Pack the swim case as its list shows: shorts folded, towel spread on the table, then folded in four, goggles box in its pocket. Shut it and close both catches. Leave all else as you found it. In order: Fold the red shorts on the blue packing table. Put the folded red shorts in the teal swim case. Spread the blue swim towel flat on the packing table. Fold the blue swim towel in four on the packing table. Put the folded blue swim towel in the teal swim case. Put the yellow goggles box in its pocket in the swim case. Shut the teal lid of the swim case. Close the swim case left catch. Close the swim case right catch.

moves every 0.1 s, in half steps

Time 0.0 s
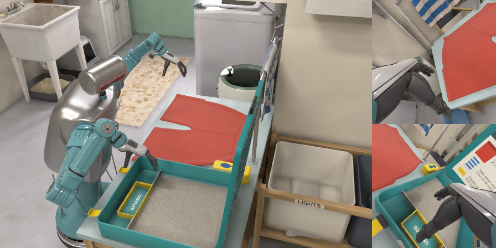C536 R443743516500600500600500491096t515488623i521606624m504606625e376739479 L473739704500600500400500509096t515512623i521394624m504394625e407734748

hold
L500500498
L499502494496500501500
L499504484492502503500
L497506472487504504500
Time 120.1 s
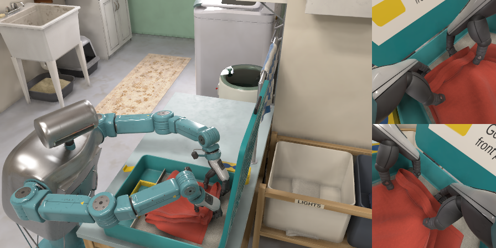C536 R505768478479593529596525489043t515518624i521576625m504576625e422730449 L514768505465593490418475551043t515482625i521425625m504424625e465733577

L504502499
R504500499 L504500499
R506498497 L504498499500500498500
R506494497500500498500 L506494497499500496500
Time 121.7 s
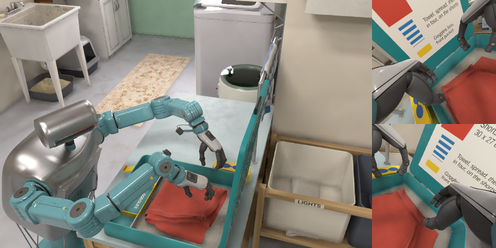C536 R498740473507598519599495487043t515518624i521576625m504576625e413718431 L512740514494598481414505551043t515482625i521425625m504424625e463723593

R441462488495500485500 L462462549495500485500
R439468486496500487500 L462470549496500487500e479494569
R443476488496500489500e453486451 L463476545496502487500
R452482490496498490500e463490464 L468480538496502490500
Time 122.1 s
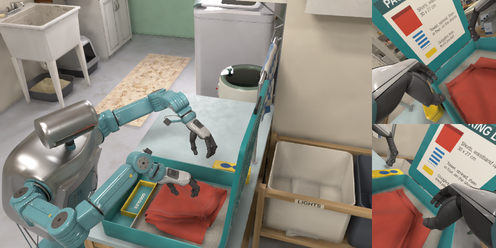C536 R486733470518597516598484487043t515518624i521576625m504576625e403715419 L504734523505597477416516551043t515482625i521425625m504424625e459722607

R471490495e480496481 L481490521
Re495500495 L495498507500500500500
hold
hold
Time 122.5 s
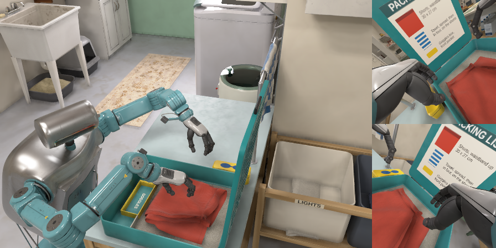C536 R484733469518597515598483488043t515518624i521576625m504576625e401715417 L503733525505597477416517551043t515482625i521425625m504424625e457723611

hold
hold
hold
R502500500
hold
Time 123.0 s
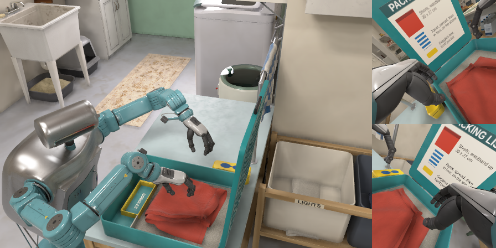C536 R484732469518597515598483488043t515518624i521576625m504576625e401715417 L503733525505597477416517551043t515482625i521425625m504424625e457722611

hold
hold
B500502500
B500507500
B500514500
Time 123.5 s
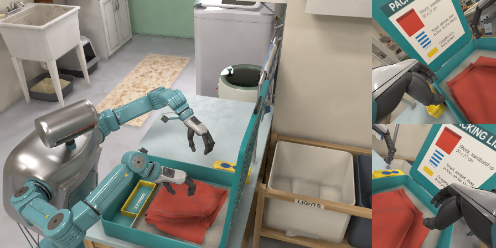C536 R484733471518597516598483488043t515518624i521576625m504576625e401715418 L503733527505597477416517551043t515482625i521425625m504424625e458722612

B500522500
B501529500
B501535500
B501541501
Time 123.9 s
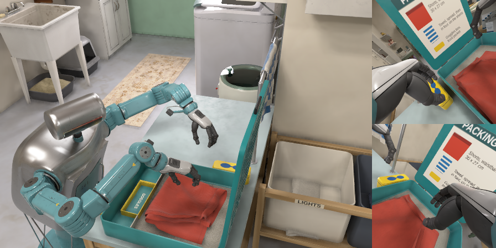C536 R489733484518597516598484488043t515518624i521576625m504576625e406715429 L508733540505597477416517551043t515482625i521425625m504424625e462722623

B501546501
B501551500
B501556500
B501560501
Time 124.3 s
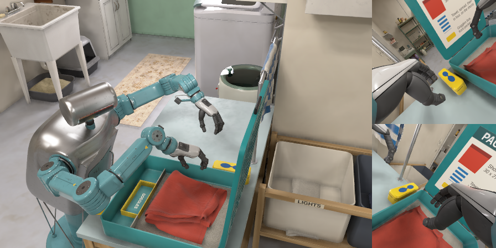C536 R498733506518597516598483488043t515518624i521576625m504576625e414715451 L516733562505597477416517551043t515482625i521425625m504424625e470722644

B501563501
B501566500
B501568500
B501570501
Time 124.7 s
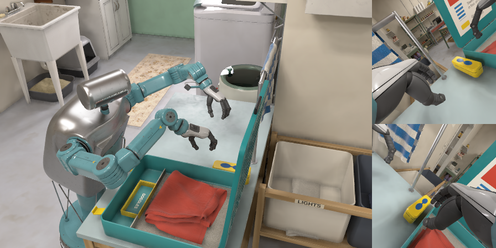C536 R508733535518597516598483489043t515518624i521576625m504576625e424715478 L527733590505597477416517551043t515482625i521425625m504424625e480722672

B501571501
B501571500
B501569500
B501568501
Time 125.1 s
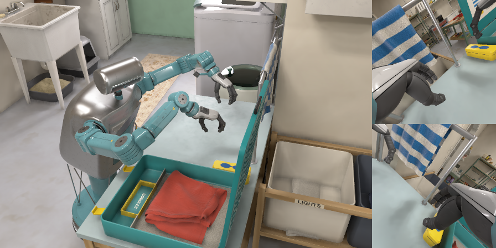C536 R519733564518597516598484489043t515518624i521576625m504576625e435715508 L538733620505597477416517551043t515482625i521425625m504424625e491722702

B502566501
B502564501
B501560500
B501556500
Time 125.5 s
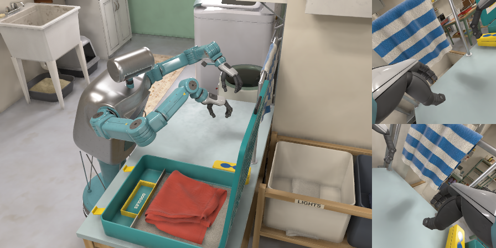C536 R529733591518597515598484489043t515518624i521576625m504576625e445715535 L547733647505597477415517551043t515482625i521425625m504424625e500722729

B501551500
B501546501
B500540501
B500534500
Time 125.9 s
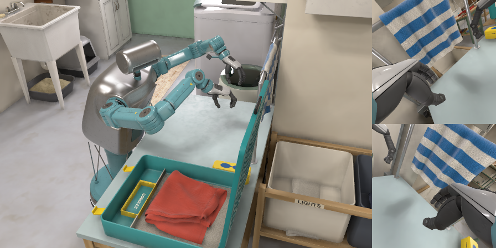C536 R536733610518597515598484489043t515518624i521576625m504576625e453715555 L554733666505597477415517551043t515482625i521425625m504424625e507722749

B501528500
B501522500
B500515500
B500507500
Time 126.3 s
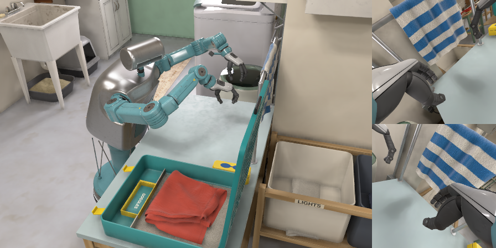C536 R539733618518597515598484489043t515518624i521576625m504576625e456715564 L557733674505597477415517551043t515482625i521425625m504424625e511722759

hold
hold
hold
hold
hold
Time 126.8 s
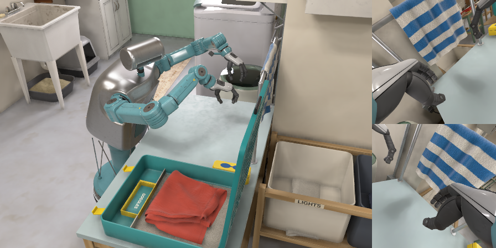C536 R539733618518597516598483489043t515518624i521576625m504576625e456715565 L557733674506597477415517551043t515482625i521425625m504424625e511722759

Re492480501
Re482460501
Re477450506
Re475450506
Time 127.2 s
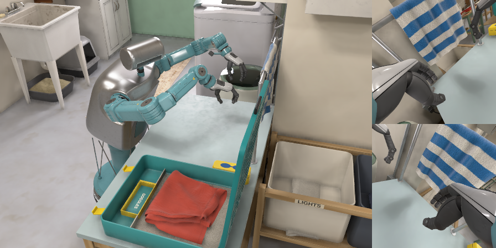C536 R539733618518597515598483489043t515518624i521576625m504576625e453708565 L557733674506597477415517551043t515482625i521425625m504424625e511722759

Re475450510
Re478450516
Re480458516
hold
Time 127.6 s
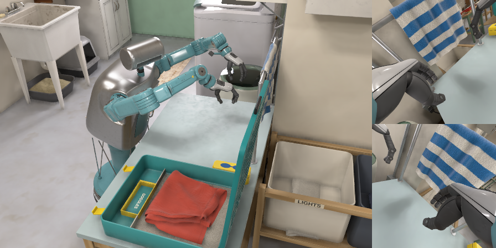C536 R539733618518597516598484489043t515518624i521576625m504576625e449698568 L557733674506597477415517551043t515482625i521425625m504424625e511722759

hold
hold
R500500500
R503502495504504497500 L504502497496496501500
R504504489510508496500e490500492 L507502495490492502500
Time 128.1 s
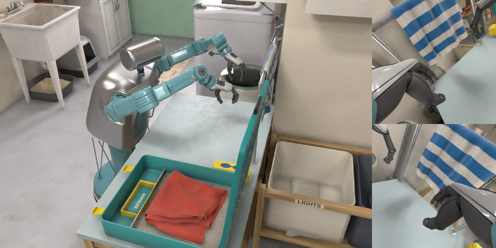C536 R539733617519597516598483488043t515518624i521576625m504576625e448698568 L557733673506597476415517550043t515482625i521425625m504424625e511723759

R505504485513512496500 L511504492487488504500
R507504483515516493500 L513504492485486505500
R508506478517518493500 L515506491483484505500
R510508476517518493500 L514506489481482505500
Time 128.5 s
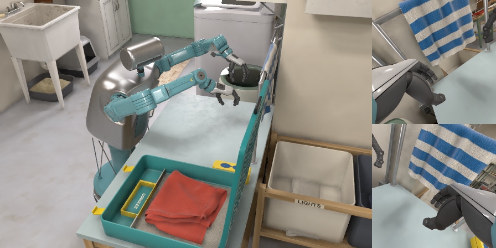C536 R541734614525594524595481476043t515518624i521576625m504576625e446699565 L560734671505594466410519539043t515482625i521425625m504424625e511725759

R510506476519518491500 L516506489479480506500
R510508476521520490500 L516508487476480504500
R510510474523522490500 L516508487476480504500
R512510474523522490500 L518508487475478506500
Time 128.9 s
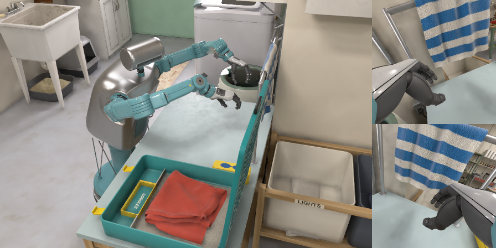C536 R543735609535587533589480459043t515518624i521576625m504576625e444702561 L563735668508587452405521522043t515482625i521425625m504424625e512728760

R511508472523522490500 L518506487475476506500
R511510472525524490500e491514485 L518508485475478506500
R511510472525524490500 L518508485475478506500
R512508474522524488500 L518510485475478506500
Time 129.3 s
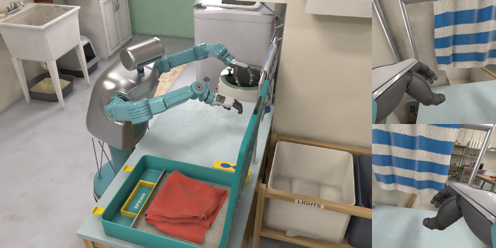C536 R546737603548578541579482441043t515518624i521576625m504576625e442705558 L568736665513578438402518502043t515482625i521425625m504424625e513731759

R512510476523524490500 L518508485475476506500
R512510474523522490500 L518508485475476506500e505510491
R512510474523522490500 L518508485477478506500
R510508476523522490500 L516508487479480506500
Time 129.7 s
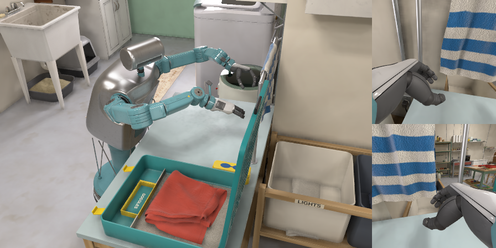C536 R549738598561566544567487427043t515518624i521576625m504576625e443710555 L572737661521566428402512483043t515482625i521425625m504424625e514734756

R510510478521520490500 L516508487479480506500
R509508480519518491500 L514508487478482504500
R509508482517516493500 L512506488480484503500
R507508485515516493500e504508499 L510506490485484505500
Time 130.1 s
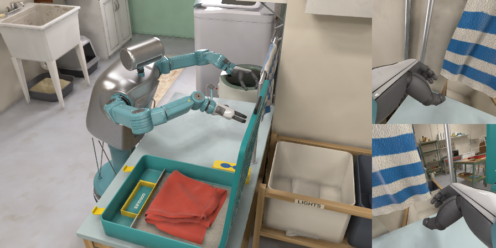C536 R552740594570556544556495417043t515518624i521576625m504576625e443715554 L575738658529556422405505469043t515482625i521425625m504424625e515738753

R507504485513514494500 L510506490487486504500
R506504489511510494500 L509504492488490502500
R503504493508506497500 L506502497492494501500
hold
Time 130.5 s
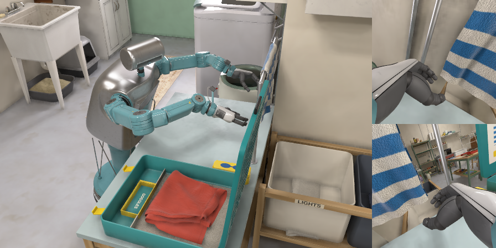C536 R553740591576550542549500413043t515518624i521576625m504576625e444717554 L577739657534550420408500461043t515482625i521425625m504424625e516740751

hold
hold
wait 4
R500500498
hold
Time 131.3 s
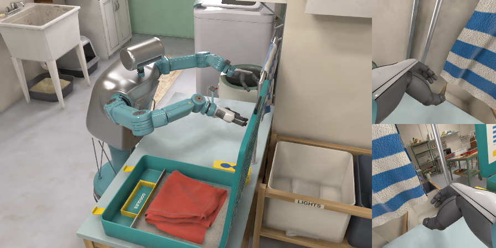C536 R553740591576550542549500413043t515518624i521576625m504576625e444717554 L577739657534550420408500461043t515482625i521425625m504424625e516740751

hold
hold
R507496495 L508500499500498500500
R514494489 L515498495500496500500
R520494486 L523496492500494500500
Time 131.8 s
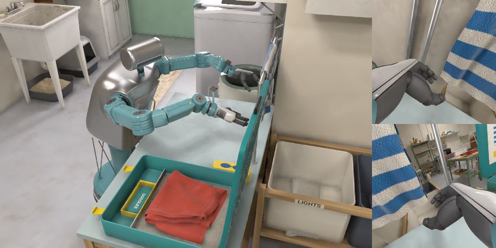C536 R554740590576550542549500413043t515518624i521576625m504576625e444717554 L578739656535550421408500460043t515482625i521425625m504424625e516740749

R524494484 L527496493500492500500
R529494483498502500500 L529498491500492500500
R532496484 L531498491502494500500
R532498486 L531500489500496500500e504490477
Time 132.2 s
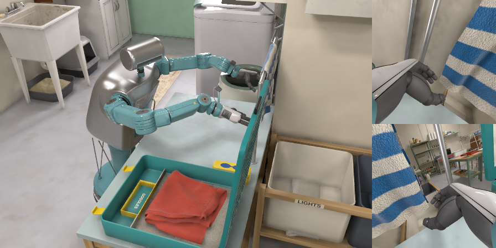C536 R560738587576550541548500412043t515518624i521576625m504576625e447717556 L585738655539550423410500455043t515482625i521425625m504424625e518739744

R528500487 L529500489
R525500492 L525500492
R521500494 L519500493
R514500498 L511500496
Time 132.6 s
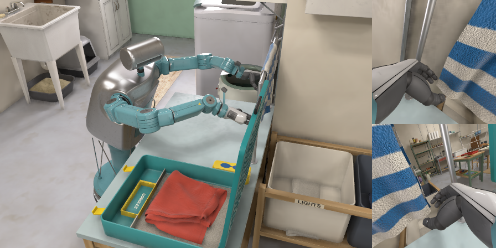C536 R566738585576550541548500412043t515518624i521576625m504576625e451717558 L590738653539550423411500455043t515482625i521425625m504424625e518738740

hold
L500500500
hold
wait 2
R500480498499500494500e494490499 L500472502499500494500
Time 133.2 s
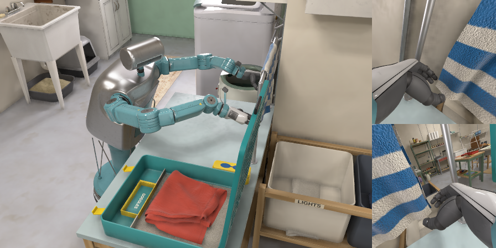C536 R566738585576550541548499412043t515518624i521576625m504576625e451717559 L591738652539550423411500455043t515482625i521425625m504424625e518738740

R499462496496500489500e492484499 L501444504496500487500
R497452496495500485500 L499430504495500483500
R498454498495500485500 L499434504495500485500
R500456498495498485500 L500438502495500485500
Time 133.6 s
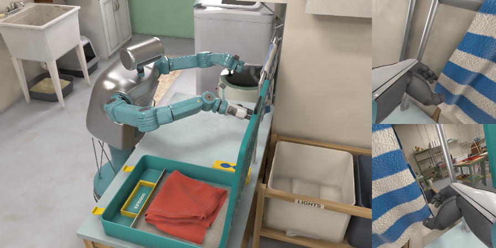C536 R566729584581544540548492412043t515518624i521576625m504576625e449715558 L591725653544543421411508455043t515482625i521425625m504424625e518735740

R500456498495498485500 L502440502495500485500e498482500
R500458498495500485500 L500444502495500485500e498482502
R500456498495500485500 L500444500493500485500e500484498
R500456500495500485500 L502446500493500485500e499486496
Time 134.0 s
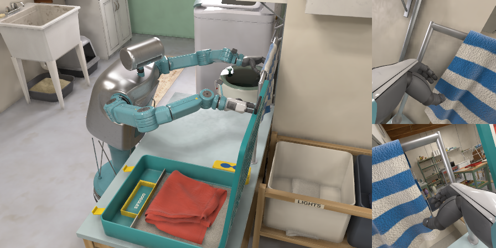C536 R566720584585536539547484413043t515518624i521576625m504576625e448715557 L591713653548535420413516454043t515482625i521425625m504424625e518731740

R500454500496500487500 L500444500496500487500
R500454500496500487500 L500444498496500487500
R502456500496500489500 L502450498496500489500
R502464502496500489500 L502458498496500489500
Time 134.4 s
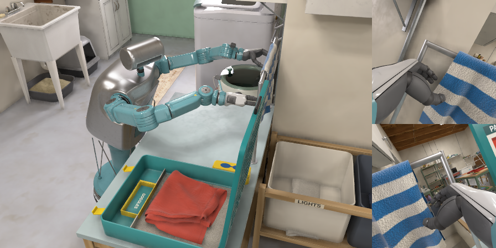C536 R567710583588529538545477414043t515518624i521576625m504576625e448714558 L591701653551528419414523454043t515482625i521425625m504424625e518728738

R503470504496500489500e503496504 L500466498496500489500
R503480506e503492506 L499478494497500492500
R503486508499500496500e505492507 L498488490
R504490513 L496492487
